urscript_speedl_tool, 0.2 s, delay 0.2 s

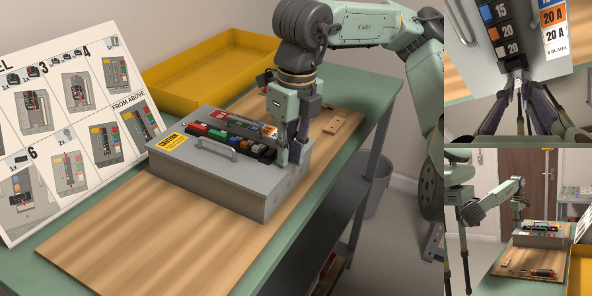R 122 442 627, 0 100 0, 78 0 63, 13. Base. Camera 548, 0 56 83, 100 0 0

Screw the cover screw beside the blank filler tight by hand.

speedl(in_tool([-0.002, 0.000, -0.001, 0.00, -0.01, -0.11]), a=5)
rq_move(237)
set_base([0.000, 0.000, 0.00])
